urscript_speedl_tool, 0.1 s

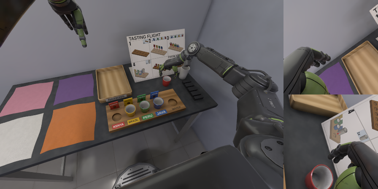R 171 469 555, 0 100 0, -92 0 40, 74, tips 15 2 124, 24 91 126, 7 91 126, -10 40 66, -21 39 60. L -225 180 442, 0 100 0, 31 0 -95, 96, tips 15 12 123, 21 -106 124, 4 -106 125, -13 -107 122, -28 -104 102. Base. Head -18 50. Camera 552, 0 77 64, 100 0 0

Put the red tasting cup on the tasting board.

speedl(in_tool([-0.007, -0.006, 0.017, 0.00, 0.00, 0.00]), a=5) # right
rq_move(57) # right
set_thumb([0.000, 0.000, 0.000]) # right
set_index([0.000, 0.000, 0.000]) # right
set_middle([0.000, 0.000, 0.000]) # right
set_ring([0.000, 0.000, 0.000]) # right
set_little([0.000, 0.000, 0.000]) # right
speedl(in_tool([0.000, 0.000, 0.000, 0.00, 0.00, 0.00]), a=5) # left
rq_move(0) # left
set_thumb([0.000, 0.000, 0.000]) # left
set_index([0.000, 0.000, 0.000]) # left
set_middle([0.000, 0.000, 0.000]) # left
set_ring([0.000, 0.000, 0.000]) # left
set_little([0.000, 0.000, 0.000]) # left
set_base([0.000, 0.000, 0.00])
set_head([0.00, 0.00])
